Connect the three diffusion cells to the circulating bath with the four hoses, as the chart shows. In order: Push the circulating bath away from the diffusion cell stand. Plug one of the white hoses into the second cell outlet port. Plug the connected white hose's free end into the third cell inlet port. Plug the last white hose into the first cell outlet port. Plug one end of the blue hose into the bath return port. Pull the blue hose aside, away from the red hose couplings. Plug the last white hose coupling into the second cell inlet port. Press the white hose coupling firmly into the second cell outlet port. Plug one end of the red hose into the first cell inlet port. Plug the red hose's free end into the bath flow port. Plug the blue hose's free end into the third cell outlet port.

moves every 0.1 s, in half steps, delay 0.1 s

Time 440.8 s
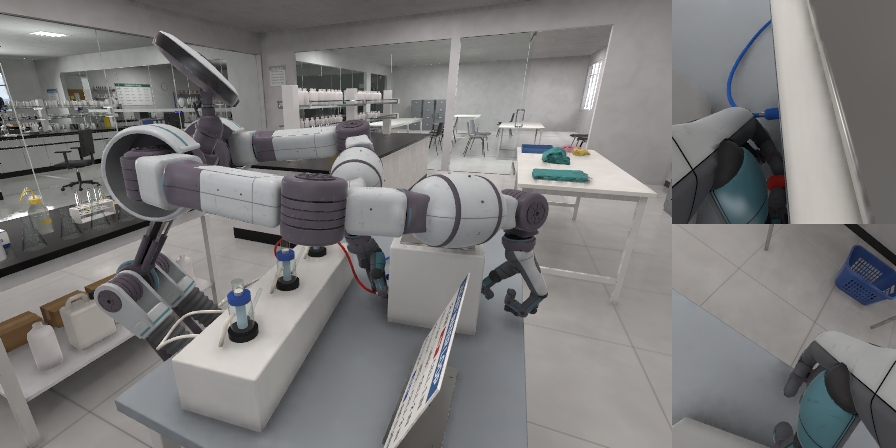C519 R596618432456588521579548462021t521526634i526579636m509554593e489544399 L530618446529582450494450414005t517461633i527426635m509444579e514531554

Rt501498499 Lt506510502m500500507
Lt504504501i499495501m500500508
Rt501498500 Lt503500501m500500506
Rt501498500 Lt503499500m500501505
Lm500501503
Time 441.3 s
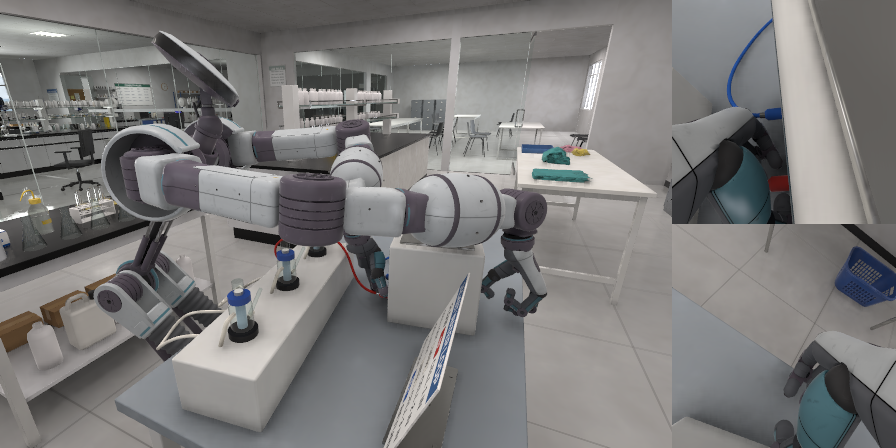C519 R596618432457588521579548462019t522527632i526579636m509554593e489544399 L529618446528582450494450414020t522470633i525414635m509445590e514531554

Rt502498500 Lt503500500
Lt504500500m500500501
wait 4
Rt500498500
hold
hold
Lt504499501
hold
hold
Rt499498500
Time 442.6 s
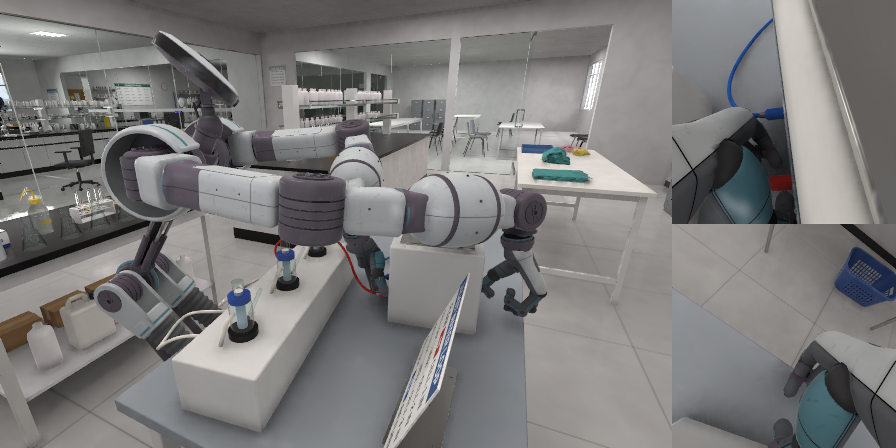C519 R596618432457588521579548462019t524527632i526579636m509554593e489544399 L529618446528582450494450414019t524469634i525414635m509446593e514531554

Lt503500500
hold
hold
Lt503499499
hold
hold
Lt503500500
hold
hold
hold
hold
hold
hold
hold
Lt502501501
hold
hold
hold
hold
hold
hold
Lt502500500
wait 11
Lt501500500
hold
hold
hold
hold
Lt502500500
hold
hold
hold
hold
hold
hold
hold
hold
hold
hold
L495474502
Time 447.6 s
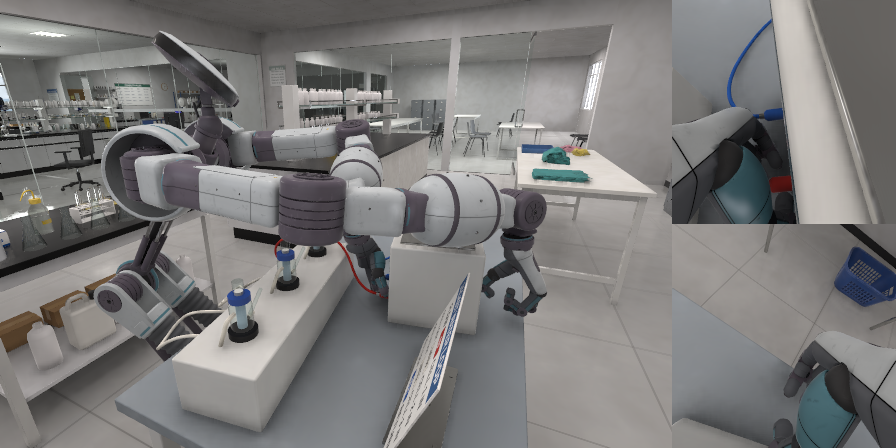C519 R596618432457588521579548462019t524527632i526579636m509554593e489544399 L529618446528582450494450414019t524469633i525414635m509446593e514531554

L487446506500500500500
L484416507
L488400504t499500500e494440510
L493390502e490434509
L497388503
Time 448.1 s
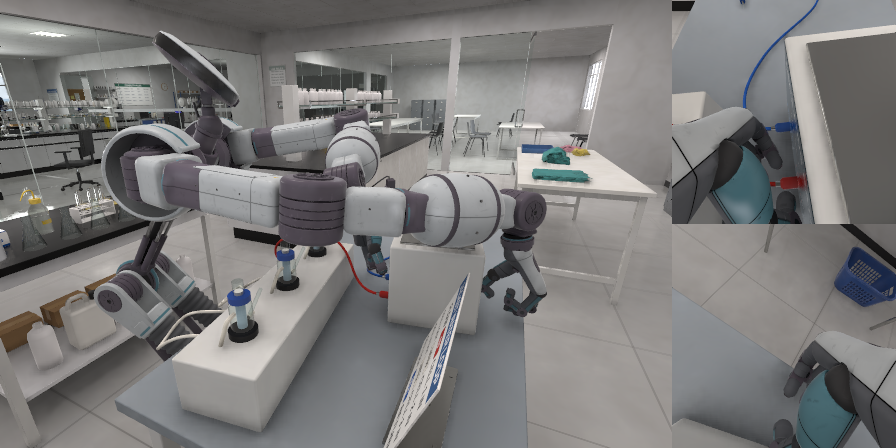C519 R596618432457588520579548462020t523527632i526579636m509554593e489544399 L527600447529582450494450414019t525469633i525414635m509446593e514522557

L500392517500508500500
L506396535498516499500
L511422565498524499500
L516448590497528497500
L520478607498530495500e488492633
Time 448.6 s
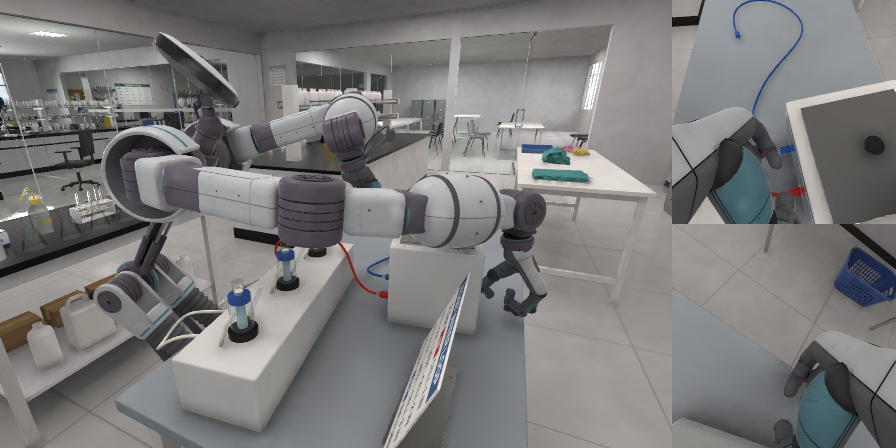C519 R596618432457588520579547462020t523527632i526579636m509554593e489544398 L528574459522581445480449416019t525469633i525414635m509446593e511508575

R497500503 L522496612498532495500e482504637
R487500506t501498501 L522506612498532495500e476514643
R476500508 L522508612498530495500
R466502510t501497501 L522506614500530494500
R458506514 L520506613501530492500
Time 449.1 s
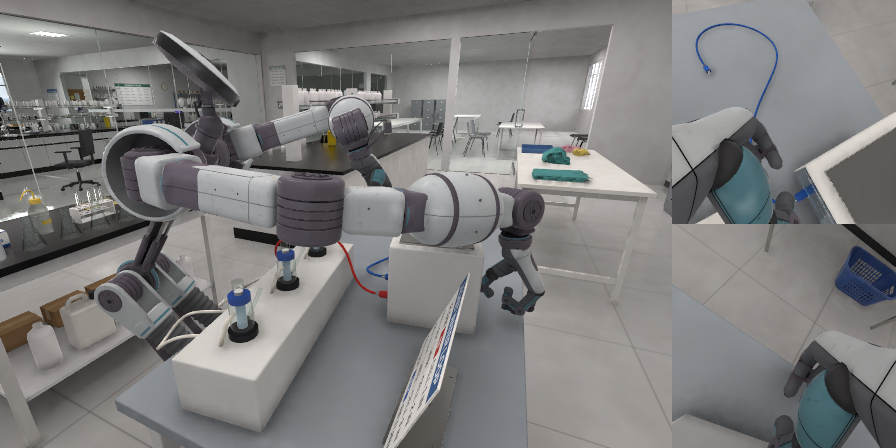C519 R594617432456587521579549462013t525533631i526579636m509554593e487543396 L534575488509579440455449427019t525469633i525414635m509446593e504512612

R450508517 L518506612499530491500e443524628
R448510518 L515504614499530491500
R447510520t498483504 L515502615499530491500
R447512520495498491500t497480505 L513502615500528489500
R450512519t497481506 L514502613500528489500e418526603
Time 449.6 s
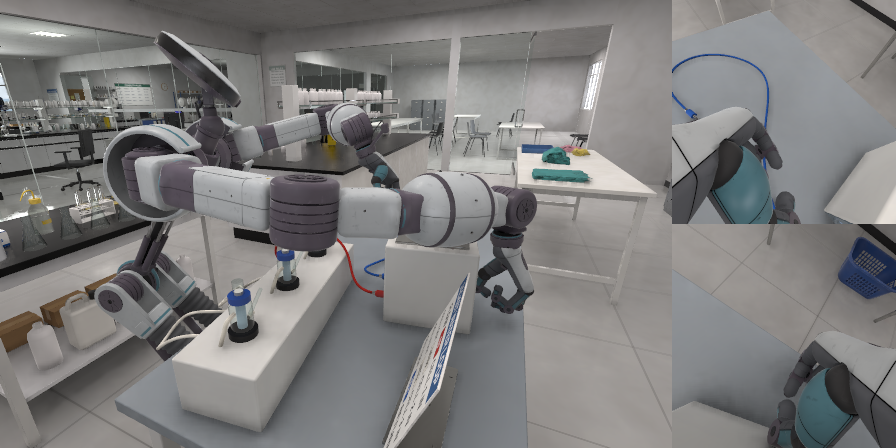C519 R588616434454586523577551462000t528548627i526579636m509554593e484542392 L539577517499579438433454442019t525469633i525414635m509446593e487520644

R456512519t497480506 L514500613501528487500
R486504509t497480506 L514500613501528487500
R517490500 L513502615503528488500
R522448498t497480505e502470505 L517504614503530486500e410526570
R512404498t498485503e495448496 L518504612501530486500e411522562
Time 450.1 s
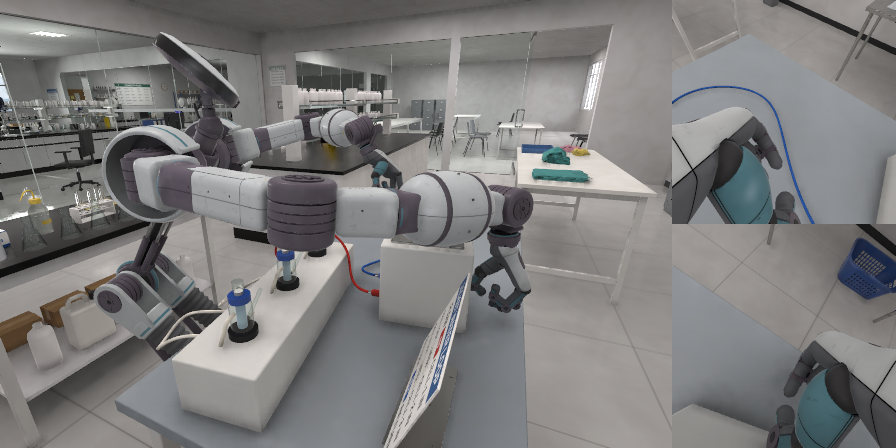C519 R589613435455587521578550462011t526536631i526579636m509554593e485541393 L543578546491580441416463462019t525469633i525414635m509446593e464528666

R501386496t498489502 L517504610501528486500e413526558
R496386499t498491503 L519508611501526486500e419528548
R495386502t498493502 L519508611501526486500e422526540
R494382504 L518506612502526484500e428522536
R491382505t499494500 L516506612504526484500e436518531
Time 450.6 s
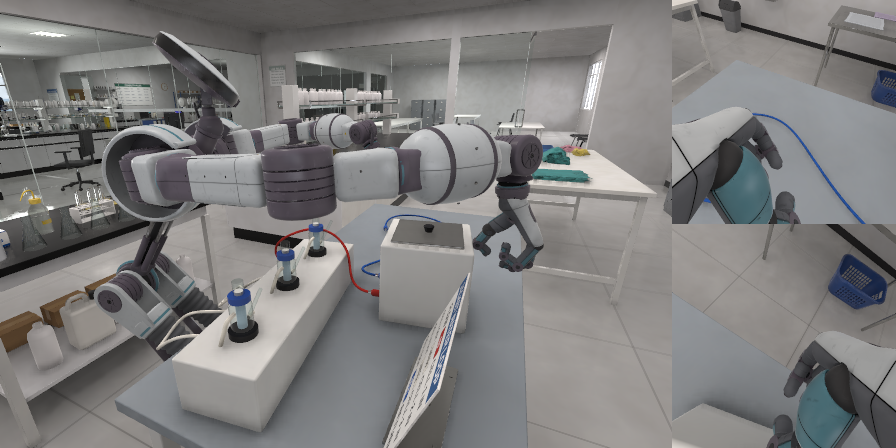C519 R590584434457588521579548462018t524529633i526579636m509554593e484527393 L548580575488583445405475484019t525469633i525414635m509446593e443534678

R492382503t499500501 L516506612504526484500e441516524
R491392507t500506501 L518520606503526482500e447518520
R484402518t500508501 L519540598503526482500e455516517
R466418536t501508499 L515568577505526483500
R452434552 L509586553505526483500
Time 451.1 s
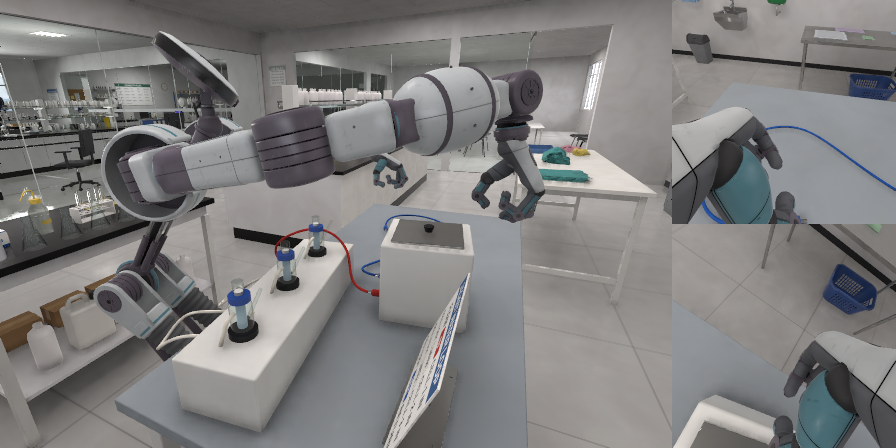C519 R587559437458588521580547461014t524532634i526579636m509554593e483517394 L552586600488586450401489504019t525469633i525414635m509446593e432538683

R450456549499498502500 L502596527505522483500
R465470535t500501500 L500588511502516484500
R482486519 L501570503502510490500
R495496507 L502548501
L501524498
